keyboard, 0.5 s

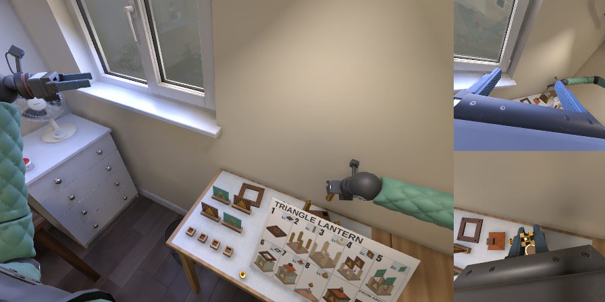R 424 679 524, 2 81 58, 100 1 -5, 17. L -416 259 601, 89 7 45, 46 -19 -87, 110. Base. Camera 867, 0 67 74, 100 0 0

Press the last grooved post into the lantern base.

R> d17 f72 s2 e1 x17 L> w1
